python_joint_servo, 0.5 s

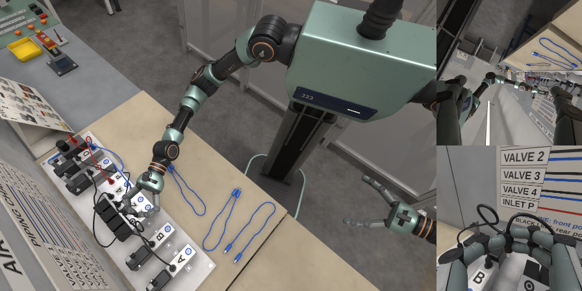R joints -7 40 92 70 -3 53, 615 -442 1019, 99 5 -14, 7 -99 11, 6, tips 0 -13 130, 12 10 131, -12 10 131. L joints -14 50 115 -62 86 27, 301 187 1058, -23 -91 -35, 93 -10 -36, 126, tips 0 75 145, 12 -74 147, -12 -74 147. Torso joints 803. Base. Camera 693 -143 1780, -48 -18 -86, -39 92 2
right.servo_j([-0.124, 0.698, 1.612, 1.224, -0.057, 0.929])
right.gripper.move(0.006)
right.move_thumb(0.000, -0.013, 0.130)
right.move_index(0.012, 0.010, 0.131)
right.move_middle(-0.012, 0.010, 0.131)
left.servo_j([-0.250, 0.873, 2.013, -1.090, 1.505, 0.466])
left.gripper.move(0.126)
left.move_thumb(0.000, 0.075, 0.145)
left.move_index(0.012, -0.074, 0.147)
left.move_middle(-0.012, -0.074, 0.147)
torso.move(0.803)
base.move(0.000, 0.000, 0.000)

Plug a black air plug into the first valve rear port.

right.servo_j([-0.102, 0.600, 1.545, 1.110, 0.073, 0.997])
right.gripper.move(0.000)
right.move_thumb(0.000, 0.006, 0.115)
right.move_index(0.012, -0.005, 0.121)
right.move_middle(-0.012, -0.007, 0.121)
